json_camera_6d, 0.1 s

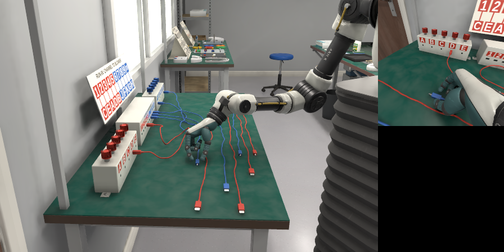R 27 103 1119, -2 98 -20, -100 -1 5, 9, tips 15 30 124, 16 64 126, 6 44 74, -10 40 66, -22 39 59. Base. Camera 507, -1 -94 -35
{"arm": {"position": [0.027, 0.103, 1.119], "rotation": [-0.049, -0.196, -0.979, -0.999, -0.007, 0.052], "gripper": 0.009, "thumb": [0.015, 0.030, 0.124], "index": [0.016, 0.064, 0.126], "middle": [0.006, 0.044, 0.074], "ring": [-0.010, 0.040, 0.066], "little": [-0.022, 0.039, 0.059]}, "base": [0.000, 0.000, 0.000]}

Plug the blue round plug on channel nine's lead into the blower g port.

{"arm": {"position": [0.027, 0.109, 1.121], "rotation": [-0.049, -0.195, -0.979, -0.999, -0.010, 0.052], "gripper": 0.010, "thumb": [0.016, 0.030, 0.124], "index": [0.015, 0.065, 0.126], "middle": [0.006, 0.044, 0.074], "ring": [-0.010, 0.040, 0.065], "little": [-0.021, 0.039, 0.059]}, "base": [0.000, 0.000, 0.000]}
